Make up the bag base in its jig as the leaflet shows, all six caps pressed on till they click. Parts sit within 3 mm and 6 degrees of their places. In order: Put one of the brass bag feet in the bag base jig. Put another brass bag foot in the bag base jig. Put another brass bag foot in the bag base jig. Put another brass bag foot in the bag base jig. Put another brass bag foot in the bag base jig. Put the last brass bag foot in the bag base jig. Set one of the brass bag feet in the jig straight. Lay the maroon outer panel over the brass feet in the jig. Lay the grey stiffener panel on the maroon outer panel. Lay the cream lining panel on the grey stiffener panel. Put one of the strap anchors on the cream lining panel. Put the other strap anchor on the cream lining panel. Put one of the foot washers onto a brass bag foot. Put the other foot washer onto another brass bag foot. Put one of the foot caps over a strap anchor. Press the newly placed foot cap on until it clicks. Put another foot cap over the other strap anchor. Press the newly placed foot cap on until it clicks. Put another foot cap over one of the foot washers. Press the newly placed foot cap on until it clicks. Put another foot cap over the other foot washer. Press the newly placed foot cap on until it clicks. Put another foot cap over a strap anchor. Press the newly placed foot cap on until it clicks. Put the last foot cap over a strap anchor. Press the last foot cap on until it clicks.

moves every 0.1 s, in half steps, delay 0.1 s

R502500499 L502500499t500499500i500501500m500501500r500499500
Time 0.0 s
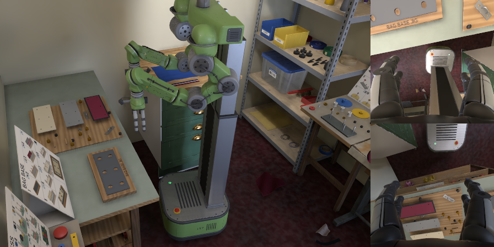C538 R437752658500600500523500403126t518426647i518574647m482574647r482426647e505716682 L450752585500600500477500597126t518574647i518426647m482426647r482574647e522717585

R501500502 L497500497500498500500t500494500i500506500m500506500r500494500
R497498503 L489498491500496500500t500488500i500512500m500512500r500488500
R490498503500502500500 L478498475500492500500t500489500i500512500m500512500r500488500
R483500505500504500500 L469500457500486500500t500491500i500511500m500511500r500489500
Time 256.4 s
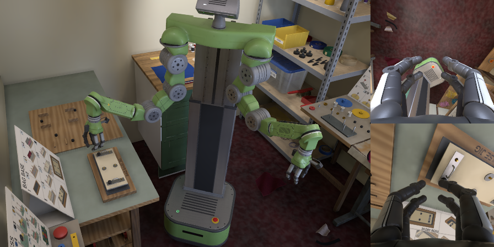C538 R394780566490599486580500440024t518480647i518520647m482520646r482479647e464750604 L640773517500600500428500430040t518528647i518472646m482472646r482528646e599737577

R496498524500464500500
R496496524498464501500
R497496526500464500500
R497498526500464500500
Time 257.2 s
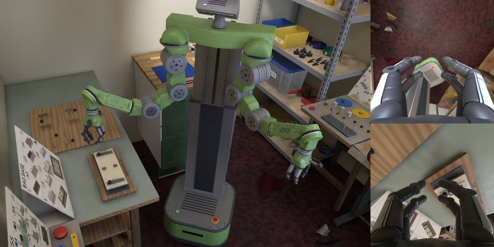C538 R393780576498598483599500490024t518480647i518520647m482520646r482479647e463746608 L640773517500600500428500430040t518528647i518472646m482472646r482528646e599737577

R499498532500464500500
R497498532500464500500
R497498534500464500500
R498498536500464500500
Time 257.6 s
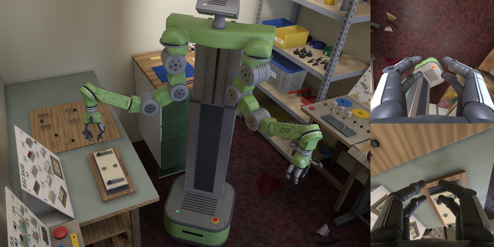C538 R392780582503598483599500516024t518480647i518520647m482520646r482479647e462743610 L640773516500600500428500430040t518528647i518472646m482472646r482528646e599737577

R498498536500464500500
R496498537501464502500
R496498537501464502500
R494500539500464500500
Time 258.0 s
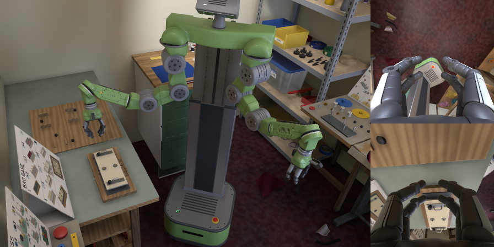C538 R392780590507598484591500542024t518480647i518520647m482520646r482479647e460739611 L640773517500600500428500430040t518528647i518472646m482472646r482528646e599737577

R495500541500464500500
R493500541500464500500
R494500543500464500500
R492500544500464500500
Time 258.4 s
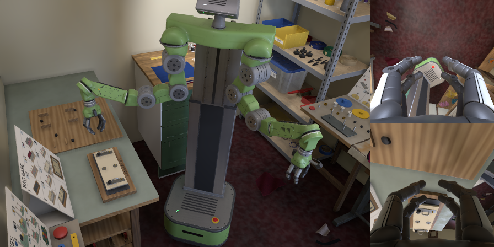C538 R390780598512598486576500565024t518480647i518520647m482520646r482479647e458735614 L640773517500600500428500430040t518528647i518472646m482472646r482528646e599737577

R492502544501464502500
R490504546502464501500
R488504547502464499500
R488506547500464500500
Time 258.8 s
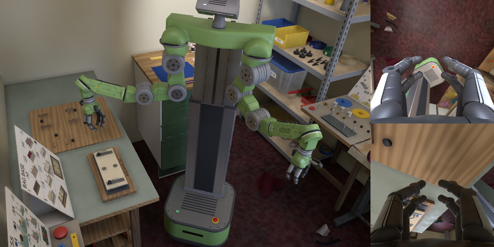C538 R388781608515598490557500582024t518480647i518520647m482520646r482479647e456731616 L640773517500600500428500430040t518528647i518472646m482472646r482528646e599737577

R488510547500466500500
R490512544501468502500
R490512538501474502500
R493512527500482500500
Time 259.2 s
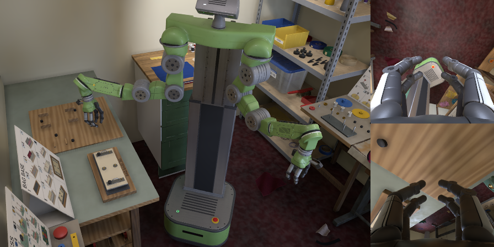C538 R386783617517598494535500594024t518480647i518520647m482520646r482479647e452728618 L639773517500600500428500430040t518528647i518472646m482472646r482528646e599737577

R496510516500490500500
R500506506
R501502502501498502500
hold
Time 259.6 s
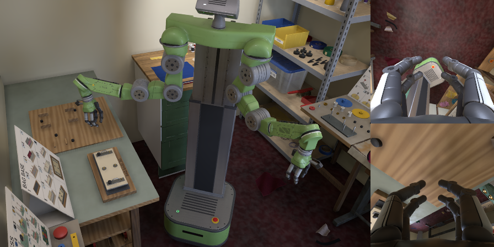C538 R385785620517598495528500596024t518480647i518520647m482520646r482479647e451728619 L639773517500600500428500430040t518528647i518472646m482472646r482528646e599737577

hold
hold
B499494497
B497482491
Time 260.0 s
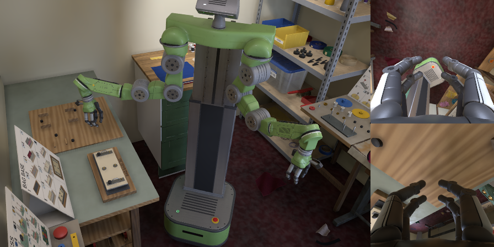C538 R385785620517598495528500596024t518480647i518520647m482520646r482479647e451728619 L639773517500600500428500430040t518528647i518472646m482472646r482528646e599737577

B495469485
B494459479
B492451475
B491446472
